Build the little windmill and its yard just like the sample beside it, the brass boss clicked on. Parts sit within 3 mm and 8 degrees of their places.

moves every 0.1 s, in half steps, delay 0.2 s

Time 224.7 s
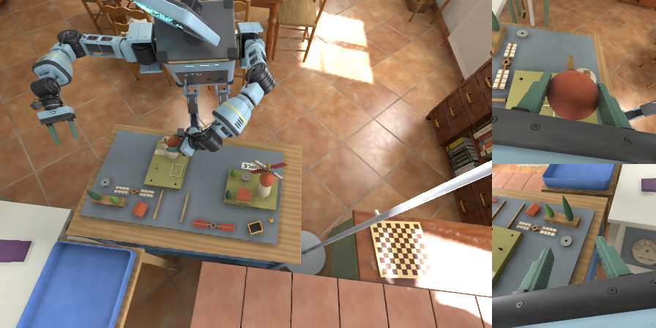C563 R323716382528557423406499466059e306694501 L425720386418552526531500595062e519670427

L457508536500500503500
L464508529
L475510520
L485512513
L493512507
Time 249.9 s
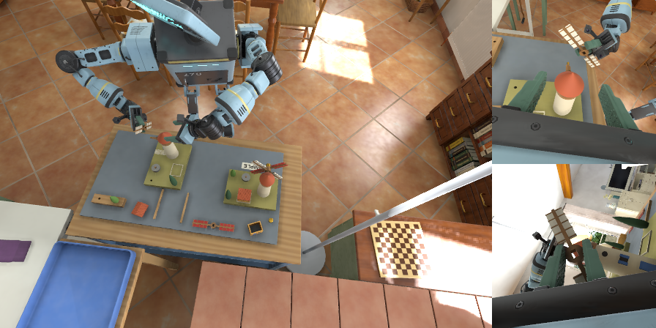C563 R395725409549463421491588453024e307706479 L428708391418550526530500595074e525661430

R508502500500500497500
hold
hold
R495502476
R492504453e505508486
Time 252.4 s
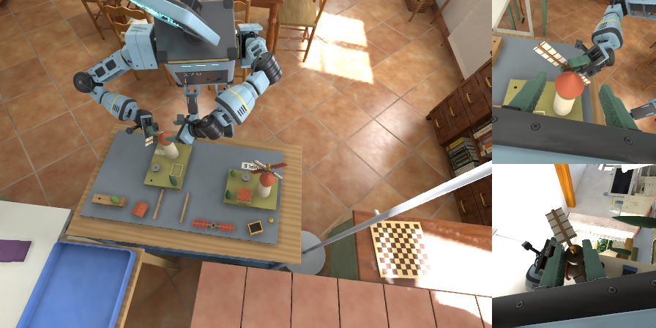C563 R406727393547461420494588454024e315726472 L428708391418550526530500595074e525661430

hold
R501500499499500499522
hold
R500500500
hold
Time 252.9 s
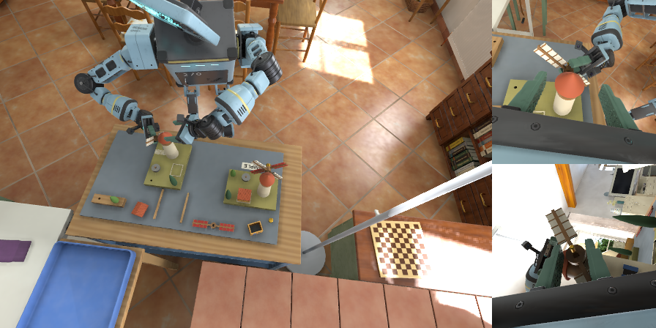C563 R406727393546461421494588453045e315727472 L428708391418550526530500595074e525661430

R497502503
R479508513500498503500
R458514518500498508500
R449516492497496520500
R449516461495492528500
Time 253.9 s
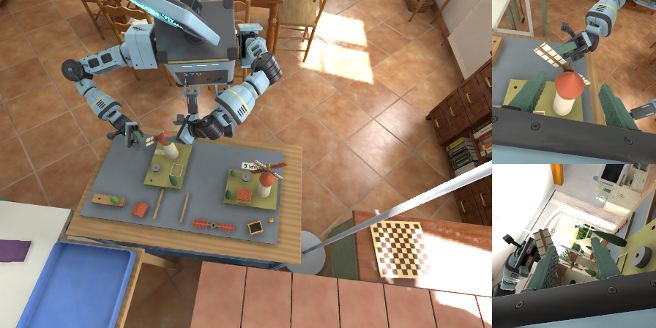C563 R390732383565476428470580447046e309709475 L428708391418550526530500595074e525661430

R471512458496492535500
R471510461496490535500
R471510461495490534500
R471512461495490534500
R471512461495490537500
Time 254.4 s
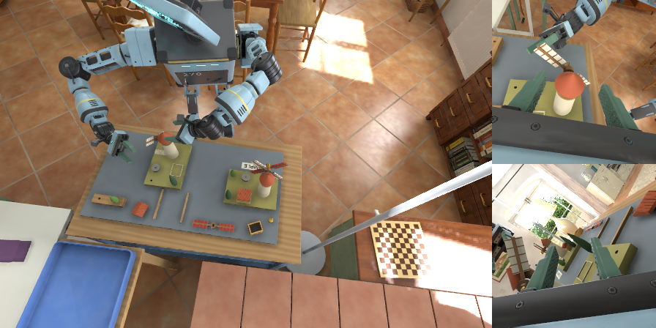C563 R381735372575497434450563440046e309707472 L428708391418550526530500595074e525661430

R471512461495490537500
R470512462496490535500
R468512461496492535500
R468512461495492537500
R468514458495490537500
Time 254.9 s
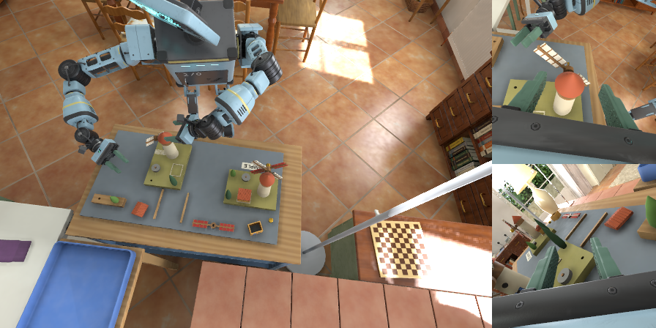C563 R373738360578521441438541433046e311707465 L428708391418550526530500595074e525661430

R465512455495490537500e516492457
R464514454498490537500
R463514450495490537500
R462518444495490537500
R467520442496492533500
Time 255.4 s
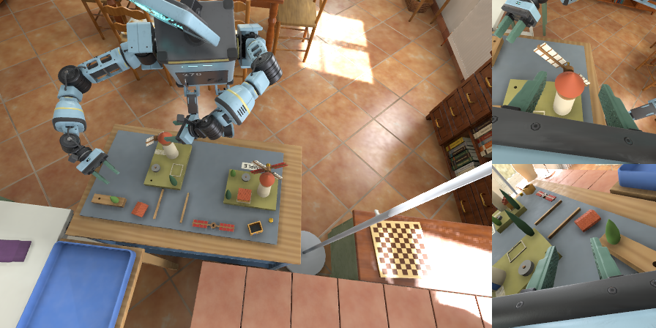C563 R363742348572544447435515425046e316706453 L428708391418550526530500595074e525662431

R484524451498494525500
R499528463497496517500
R504518479497498509500
hold
hold
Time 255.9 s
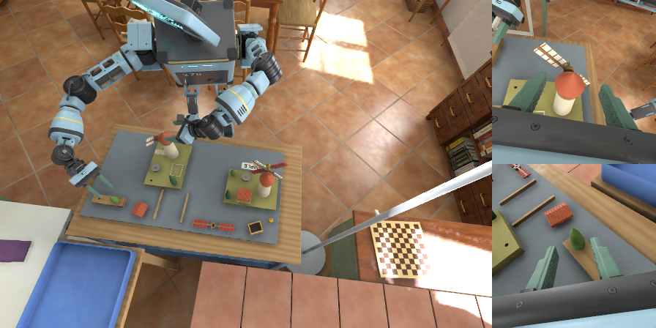C563 R360748336564557449438500422046e325707441 L428708391418550526530500595074e525662431

hold
R513516490
R525534480
R529540476
R528538477499502501500
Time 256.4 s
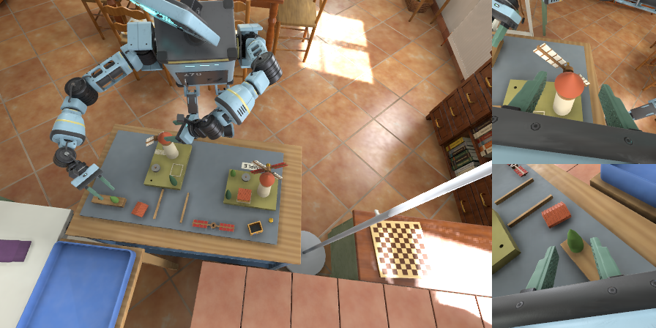C563 R362751334564557449438500422046e327709439 L428708391418550526530500595074e525662431

R524530481
R517520486
R508512491
R504504499
hold
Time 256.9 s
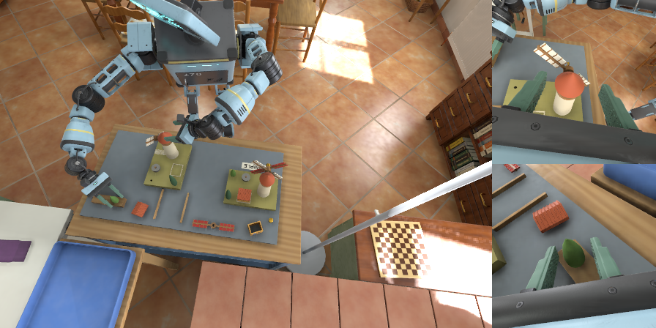C563 R368759329564557448437499422046e333712434 L428708391418550526530500595074e525662431

hold
R499500499500500500460
R499500499500500500460
R500500500500500500460
R501500501500500500468
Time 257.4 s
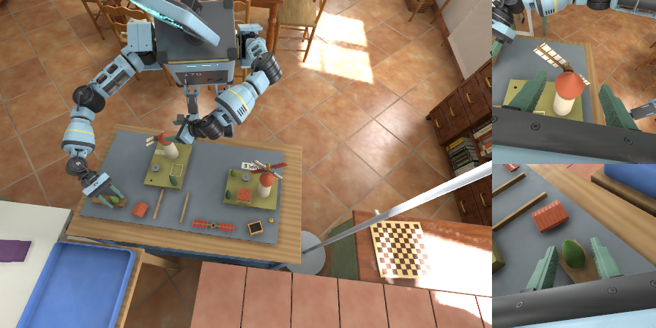C563 R368759329564557448437499422032e333712434 L428708391418550526530500595074e525662431

R500500500
hold
R500496500
R500480500
R501462504
R513456521
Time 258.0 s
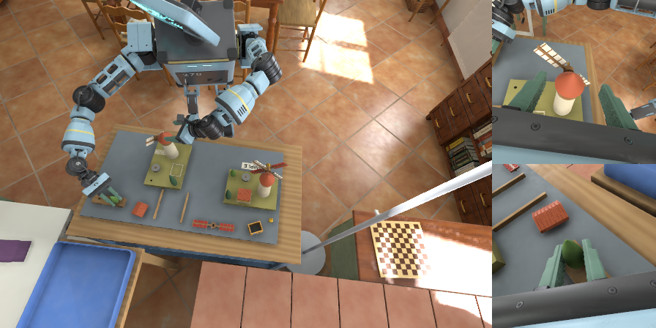C563 R368758330564557448437499422024e332712434 L428708391418550526530500595074e525662430

R527462543
R541478567501498499500e451472550
R549494579501496499500
R548506577
R542508569
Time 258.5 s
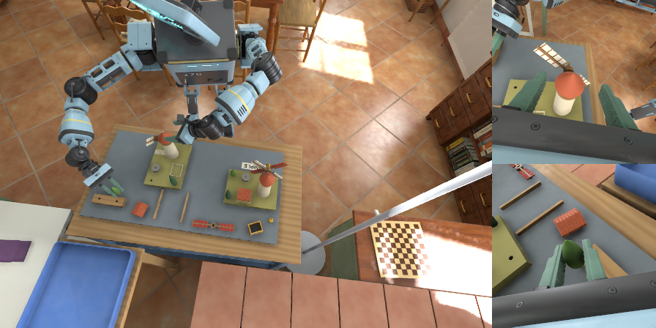C563 R374749341564557448437499422024e321705445 L428708391418550526530500595074e525661430

R535506556501498499500
R529504542
R516504524
R506500508
hold
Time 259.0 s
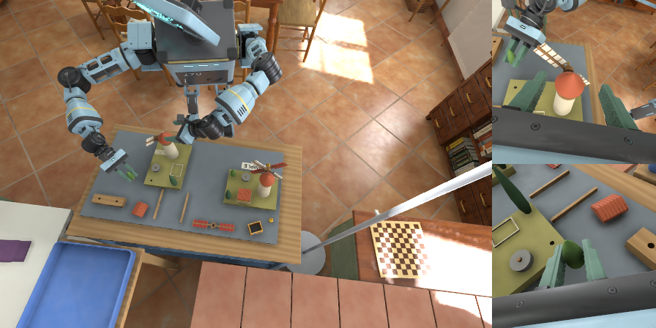C563 R384751356565557449438500421024e316703453 L428708391418550526530500595074e525662430

hold
R518502498
R538504495
R551504494499500501500
R554504494
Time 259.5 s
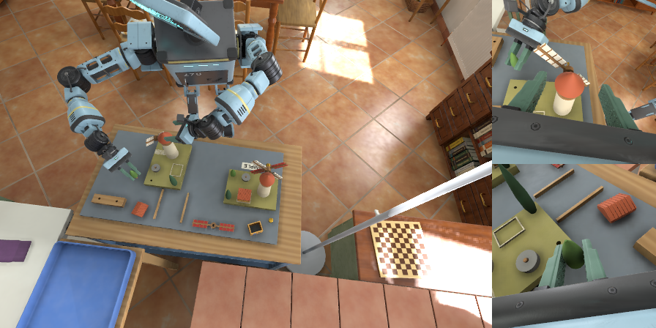C563 R388751356565557450439500421024e317703451 L428708391418550526530500595074e525661430

R548504494
R540504497e517490474
R530508498e512492481
R518510498
R508512500
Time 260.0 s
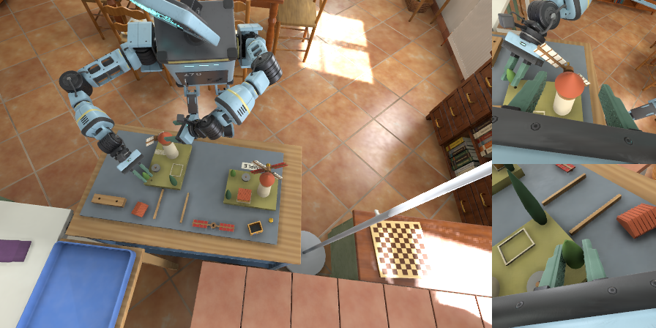C563 R400752355564557449439499421024e322702444 L428708391418550526530500595074e525661430

R501510499
R499510499
R500508500
R500506500
hold
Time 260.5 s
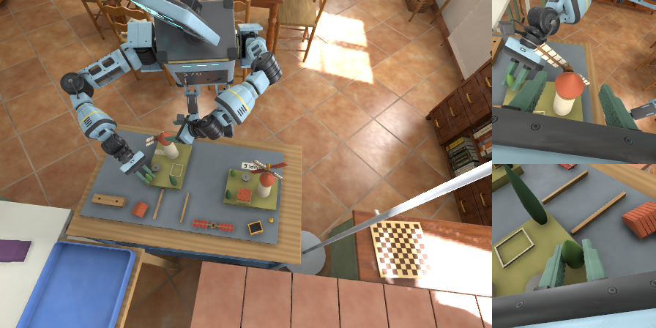C563 R402755355564557449439499421024e322703443 L428708391418550526530500595074e525661430

hold
hold
R500508500
R499516499
R499518499
R500512500500500503500
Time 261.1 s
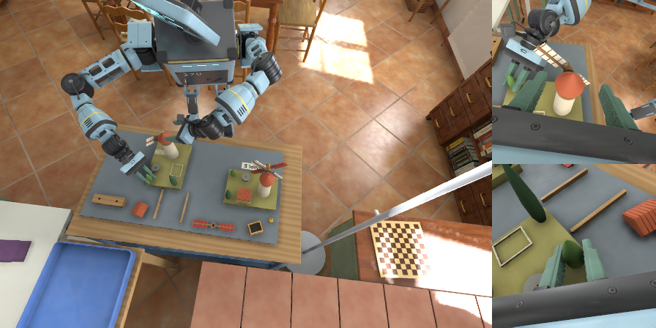C563 R401757355564557449439500421024e323704443 L428708391418550526530500595074e525661430

R501508499
R501504499500500500500
hold
hold
R500504500500500500512
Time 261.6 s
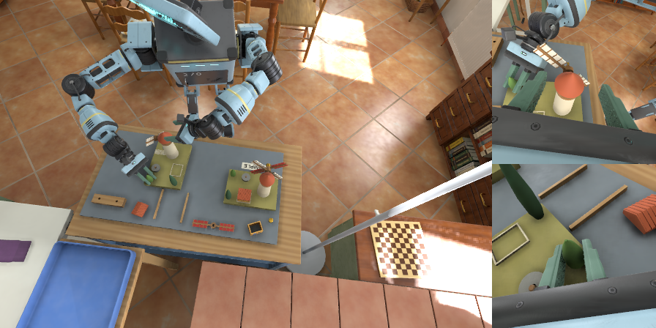C563 R401758355564558449439499421024e323705443 L428708391418550526530500595074e525661430

hold
hold
hold
R499496501 L500498500
R487484510 L500488500
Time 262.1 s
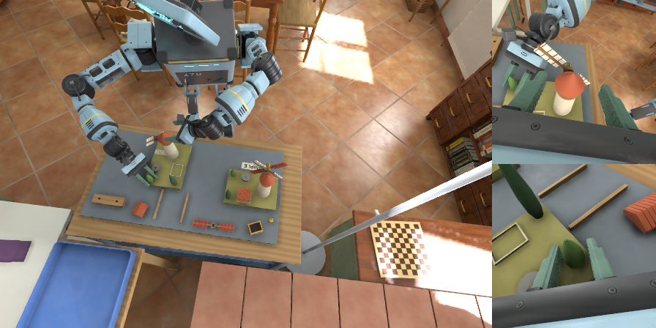C563 R401759355564558449439499421036e323705443 L428708391418550526530500595074e525661430

R473466519 L500476500
R469446523 L499468501
R473432522 L499470501
R480418514 L500482500
R487410510
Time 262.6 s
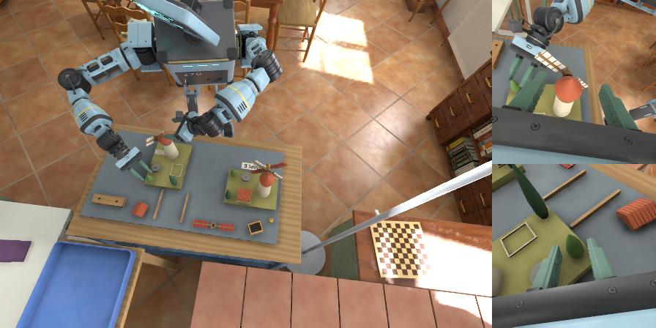C563 R395748359564558449438499421036e318701450 L428702391418550526530500595074e525659432

R492406506
R493406504
R493404504e494472509
R493408504e497472506
R496412504e500476500
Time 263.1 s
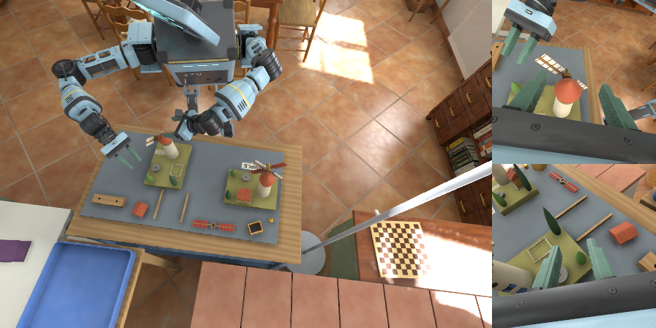C563 R392722361564558449438499421036e315694454 L428701391418550526530500595074e525659432

R497420503e501480496 L500500500
R496430501e504482496
R496442501
R499468501
R500490500
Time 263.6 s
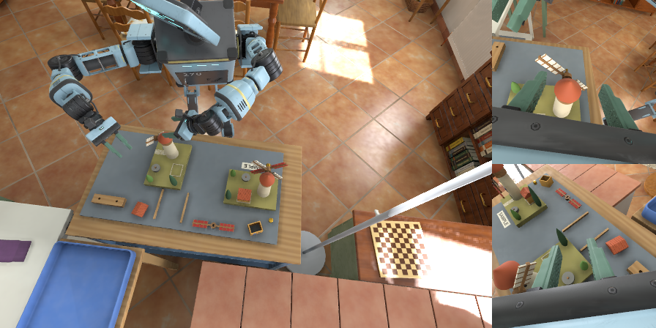C563 R391700363564558449439499421036e315688454 L428701391418550526530500595074e525658432

hold
hold
R500502500
B501502500
B502505500
B503508500
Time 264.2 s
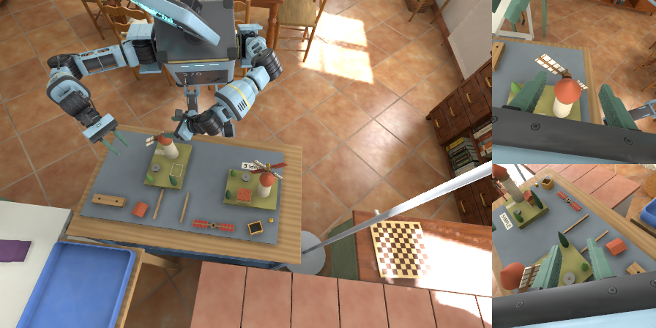C563 R391700363564558449439499421036e316688453 L428701391418550526530500595074e525658432

B505511500
B507515500
B508518500
B509521500
B510524501
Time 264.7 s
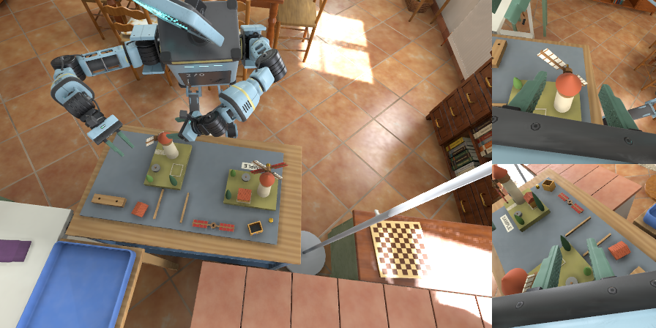C563 R397700361564558449439499421036e323688451 L434701389418550526530500595074e532658429

B511526501
B512528500
B513530500
B514533500
B515535500
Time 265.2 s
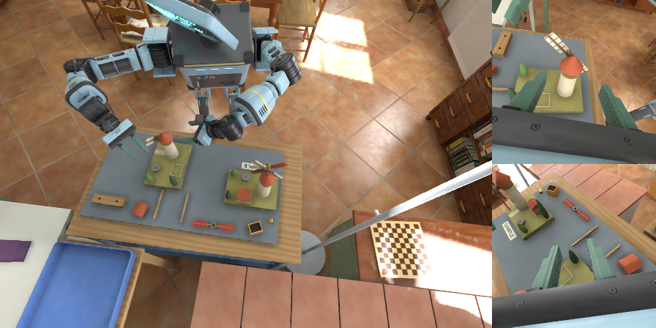C563 R412700356564558449439499421036e338688446 L449701384418550526530500595074e548658425

B516536500
B516537501
B516537501
B517538500
B517538500
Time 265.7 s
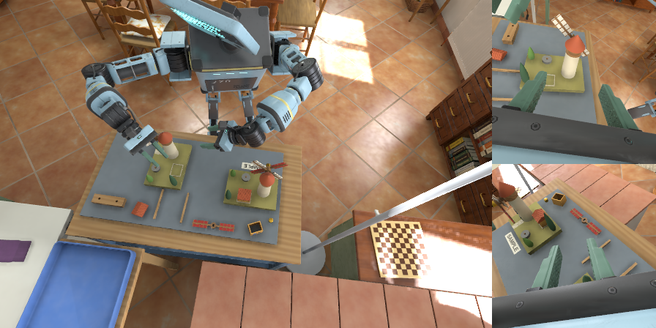C563 R433700349564558450439499421036e359688440 L470701378417550526530500595074e569658418

B516538501
B516538501
B516538500
B516537500
B516535500
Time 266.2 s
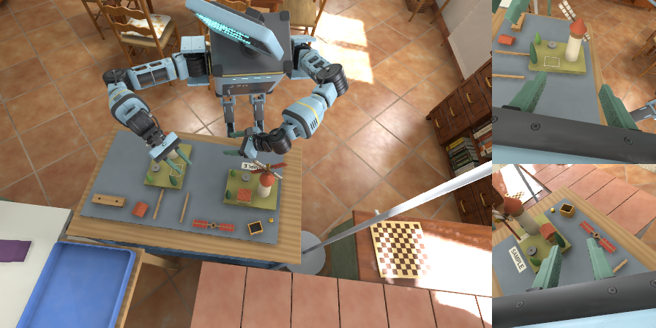C563 R455700343564558450439499421036e382688433 L492701371417550526530500595074e591658412

B515533500
B514532501
B513530501
B512528500
B510525500
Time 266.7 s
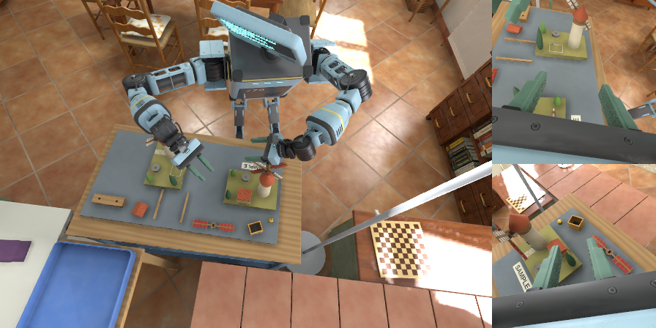C563 R475700336564558450439499421036e401688426 L512701365417550526530500595074e610658406

B509523500
B509520500
B508517500
B506514500
B504511500
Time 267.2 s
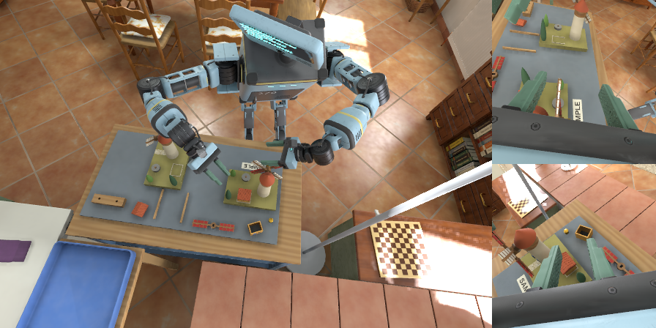C563 R489700332564558450439499421036e413688423 L526701361417550526530500595074e623658402

B503507500
B502503500
hold
hold
hold
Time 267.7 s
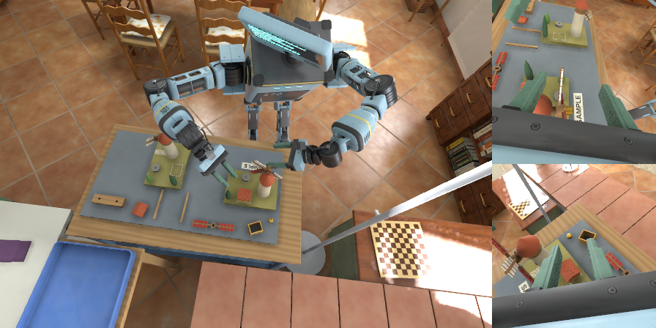C563 R493700331564558450439499421036e417688421 L530701359417550526530500595074e627658401

hold
hold
hold
hold
R515508484501504501540
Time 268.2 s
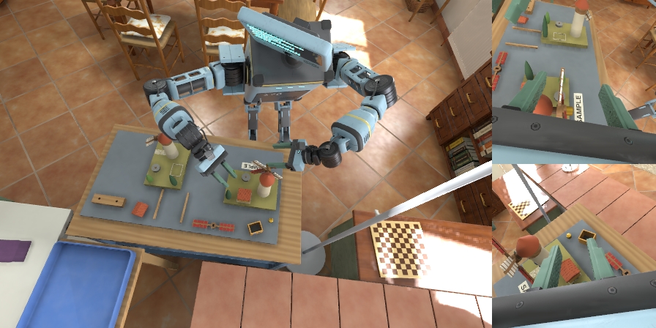C563 R493700331564558450439499421036e417688421 L530701359417550526530500595074e626658401

R533518466504510504500
R549528453509514506500
R553534446510518507500
R556544443513524510500
R554552444514528511500
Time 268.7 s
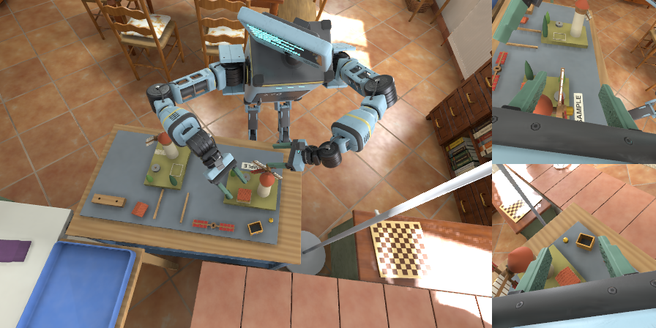C563 R502706321557563447432501427076e424686410 L530701359417550526530500595074e626658401

R547560451516528510500e561488443
R539570457516530510500e561490448
R529580467514530511500
R521588476514528511500
R511592483513526510500
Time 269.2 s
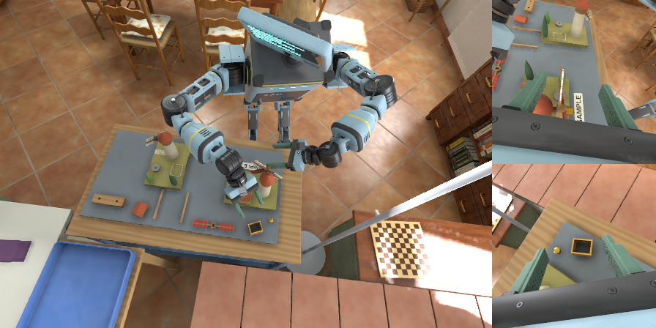C563 R515724308535576445414503448076e441684394 L530701359417550526530500595074e626659401

R507590487513524510500
R505584489511522508500
R505570489509516506500
R505560489504510504500e528518485
R504546490503506503500e527510487
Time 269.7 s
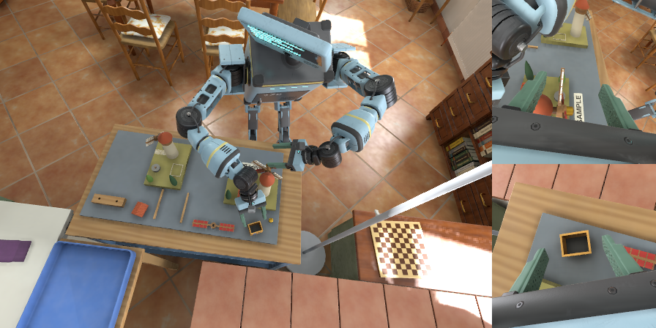C563 R517747304518584449405501468076e453691387 L530701359417550526530500595074e626659401

R503524494501504501500e514508494
hold
hold
R499498499
R500502500
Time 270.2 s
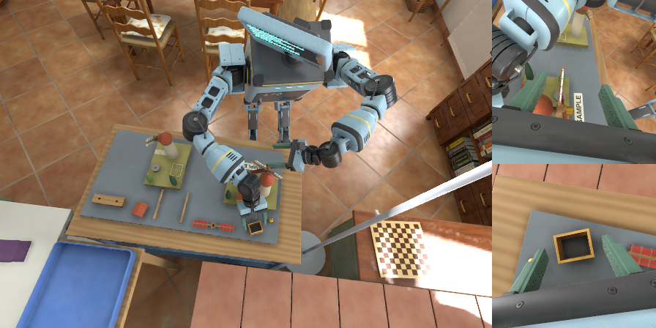C563 R518754303515585449404500471076e456693385 L530701359417550526530500595074e626658401

R503518497
R506532491
R505538489
R507536490
R504530493
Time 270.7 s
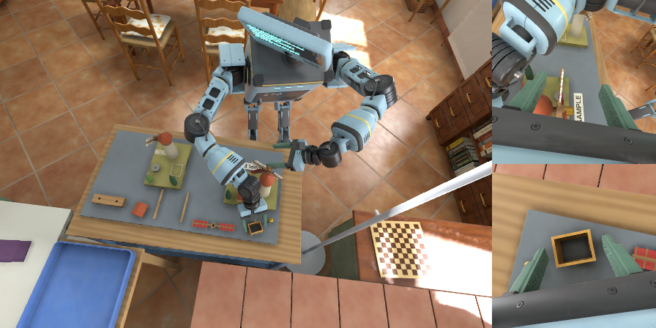C563 R519759301515585449404500471076e459696384 L530701359417550526530500595074e626658401

R501520493
R501510496
R501504499
hold
hold
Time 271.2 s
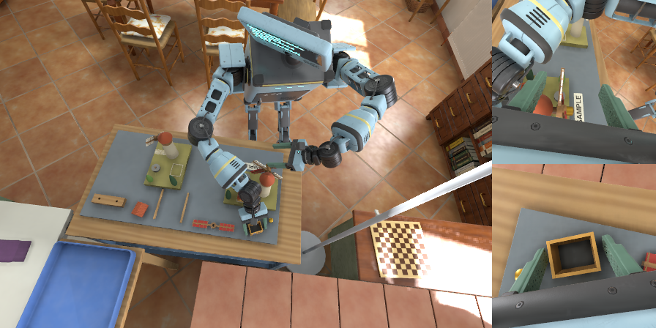C563 R520764300515585449404500471076e461699383 L530701359417550526530500595074e626658401

R500498500500502500460
R500498500500502500460
R500500500500500500460
R500500500500500500460
R500500500500500500490
R500500500500500500490
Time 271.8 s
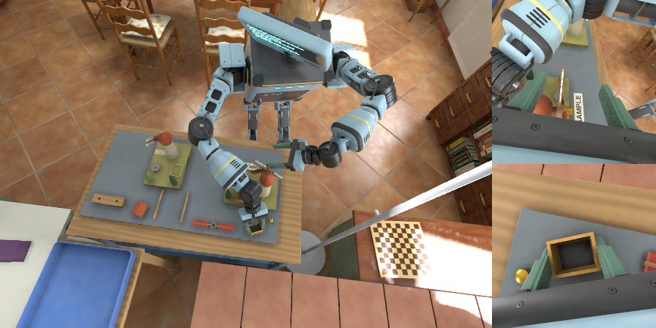C563 R520764300515585449404500472055e461699383 L530701359417550526530500595074e626658401

R500498500500500500490
R499478499
R497454500500502500500
R487432507500512500500
R476422516500524500500e476452510
R462416525500532500500e473444513
R455416532500536500500
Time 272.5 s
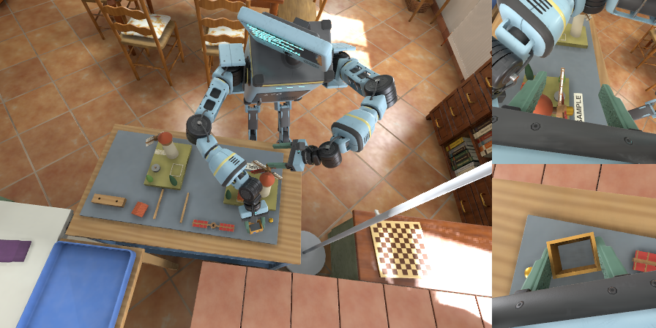C563 R518753301512585448402500478055e458692385 L530701359417550526530500595074e626659401

R451422533500536500500
R447438538501538501500
R444448538501538501500
R441462540500538500500
R437472545500538500500
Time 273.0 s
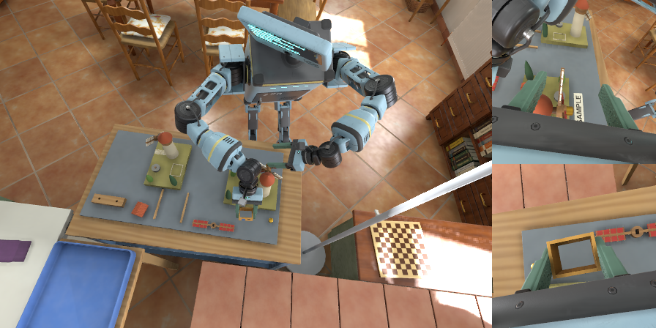C563 R505732310494584447401500512055e449681390 L530701359417550526530500595074e626658401

R436480546501538501500
R438488546503538500500e472486523
R440494545501538499500
R438496546500540500500
R438498546501538501500
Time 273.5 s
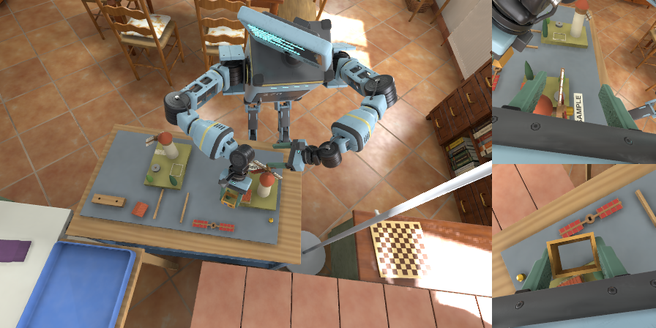C563 R487726322476585453411500546055e439677397 L530701359417550526530500595074e626659401

R440500548501538501500
R441500546500538500500
R441500546500538500500
R441502546501538501500
R440504548501538501500
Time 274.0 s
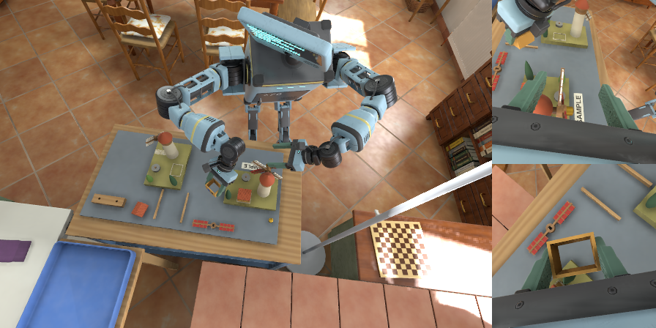C563 R469726336459585466437501578055e431679404 L530701359417550526530500595074e626658401

R438506549500538500500e474502530
R440512550500536500500
R440518550501538501500
R440530550503538500500
R440540550500538500500
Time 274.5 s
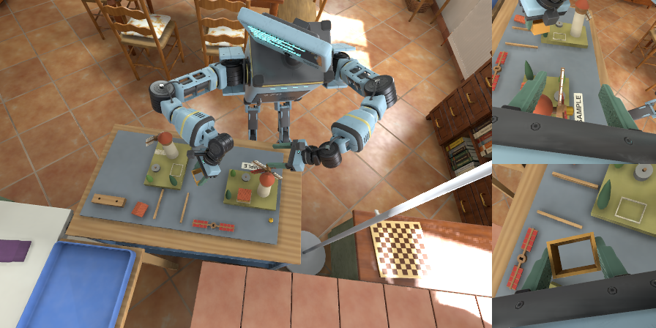C563 R454728349450585481465501594055e424681413 L530701359417550526530500595074e626659401

R440550550500538500500
R446558547500536500500
R452562540500532500500
R461560535500526500500
R471550527501518501500
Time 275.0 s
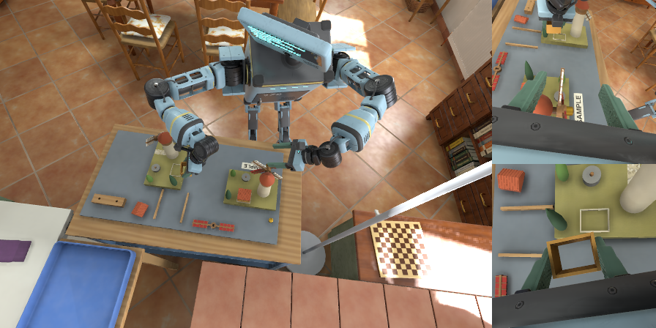C563 R437743363447585501503500600055e417689422 L530701359417550526530500595074e627659401

R478538520501514501500
R487522510
Re497494503
R500500500
hold
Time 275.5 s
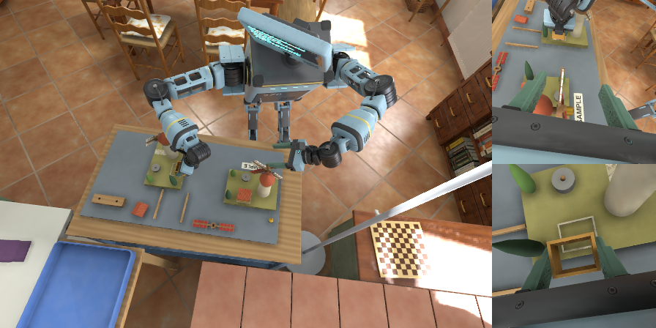C563 R431752367447585508514500599055e415691425 L530701359417550526530500595074e626658401

R499502501
R486504506497500503500
R473508510494500506500
R469510512493500507500
R472512509493500507500
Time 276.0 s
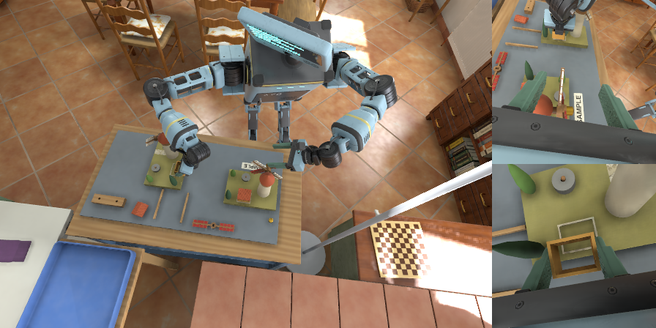C563 R429752368446584506514501599055e414692427 L530701359417550526530500595074e626658401

R480514506494500506500
R487514504
R494510503499498501500
R500508500
R501506499
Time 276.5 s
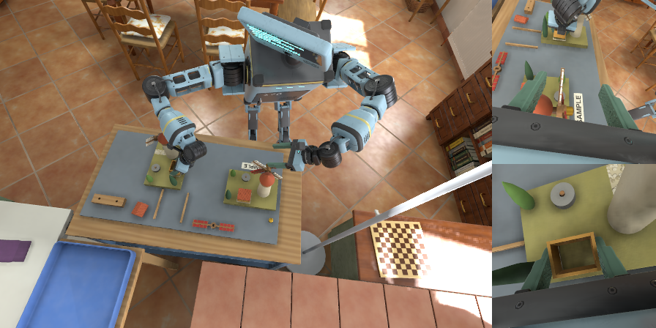C563 R423756370442582503514507599055e412693431 L530701359417550526530500595074e626658401

R501506501
R503504503
R504502504501500499500
R504502501504500493500
R503504500505500489500
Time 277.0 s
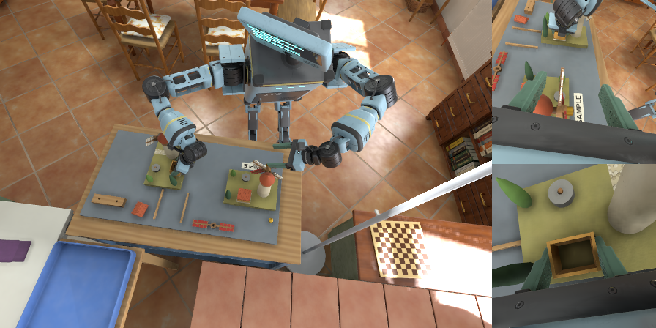C563 R424758371442581502513507599055e412693431 L530701359417550526530500595074e626658401

R501504499507500487500
R501506499505500489500
R501504499
R501502499
R501502499
